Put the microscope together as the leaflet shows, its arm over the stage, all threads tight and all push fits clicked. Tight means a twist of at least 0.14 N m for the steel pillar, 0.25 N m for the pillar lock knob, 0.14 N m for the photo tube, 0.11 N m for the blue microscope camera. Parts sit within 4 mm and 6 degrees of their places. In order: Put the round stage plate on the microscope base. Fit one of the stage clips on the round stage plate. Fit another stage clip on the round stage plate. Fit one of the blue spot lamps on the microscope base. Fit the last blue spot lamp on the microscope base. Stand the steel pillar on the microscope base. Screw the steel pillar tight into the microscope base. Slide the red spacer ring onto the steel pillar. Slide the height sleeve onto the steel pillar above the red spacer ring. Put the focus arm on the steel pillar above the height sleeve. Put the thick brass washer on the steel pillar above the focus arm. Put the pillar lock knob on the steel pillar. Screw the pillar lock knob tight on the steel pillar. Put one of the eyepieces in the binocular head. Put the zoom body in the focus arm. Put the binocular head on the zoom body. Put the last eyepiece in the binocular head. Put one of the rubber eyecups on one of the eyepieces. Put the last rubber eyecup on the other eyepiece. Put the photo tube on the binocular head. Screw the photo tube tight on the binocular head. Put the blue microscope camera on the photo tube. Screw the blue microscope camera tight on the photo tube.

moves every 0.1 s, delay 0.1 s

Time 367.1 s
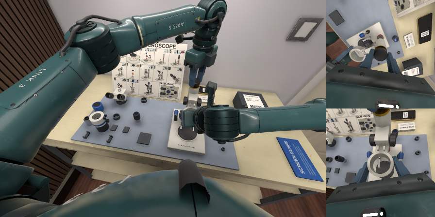C546 R527590329494571570600500508066e605545288 L532571353500600500580500560036e465526320 E510546

L500500500500540500500
L500500500500540500500
L500500500500540500500
L500500500500540500500
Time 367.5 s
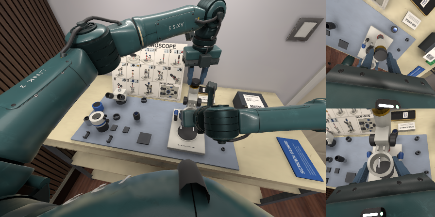C546 R527590329494571570600500508066e605545288 L532571353500600500600500505036e465527320 E510546

L500500500500540500500
L500499500500540500500
L500499500500532500500
L500499500500517500500
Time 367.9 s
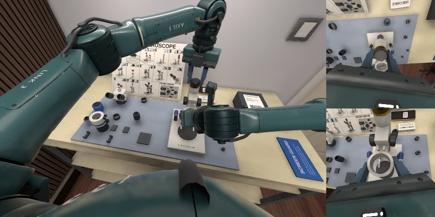C546 R527590329494571570600500508066e605545288 L532571353500600500586500449036e465527320 E510546

hold
hold
L500500500500500500519
hold
